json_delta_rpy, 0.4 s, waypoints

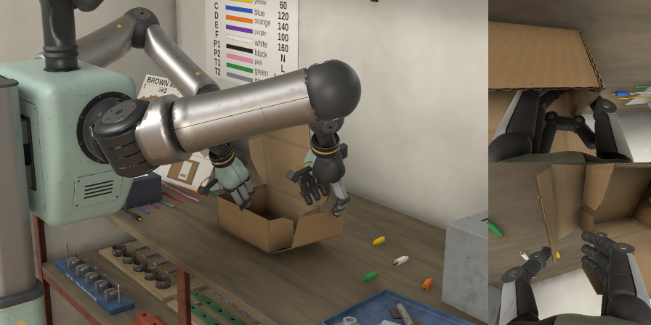R 563 -184 989, 28 29 -92, -3 96 29, 48, tips 0 -39 145, 23 27 147, 0 27 147, -23 26 147. L 549 110 897, 43 9 -90, 0 100 10, 4, tips 0 16 148, 23 -6 142, 0 -6 147, -23 25 81. Base. Camera -546 -1417 1591, 56 77 -30, 81 -59 -1

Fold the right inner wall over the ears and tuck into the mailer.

{"right": {"position": {"x": 40.2, "y": -4.9, "z": -1.4}, "rotation": {"roll": 0.2, "pitch": 0.0, "yaw": 0.1}, "grip": 0.51, "thumb": {"thumb_x": 0.0, "thumb_y": -7.7, "thumb_z": -0.2}, "index": {"index_x": 0.0, "index_y": 5.1, "index_z": -0.1}, "middle": {"middle_x": 0.0, "middle_y": 5.3, "middle_z": -0.1}, "ring": {"ring_x": 0.0, "ring_y": 8.2, "ring_z": -0.2}}, "left": {"position": {"x": -1.6, "y": 1.0, "z": -13.9}, "rotation": {"roll": -1.1, "pitch": 0.8, "yaw": -0.3}, "grip": 0.00, "thumb": {"thumb_x": 0.0, "thumb_y": -13.1, "thumb_z": -4.3}, "index": {"index_x": 0.0, "index_y": 2.7, "index_z": -0.9}, "middle": {"middle_x": 0.0, "middle_y": 6.6, "middle_z": -2.5}, "ring": {"ring_x": 0.0, "ring_y": -2.3, "ring_z": 12.1}}, "base": {"forward": 0.0, "left": -0.1, "turn_left": 0.0}}
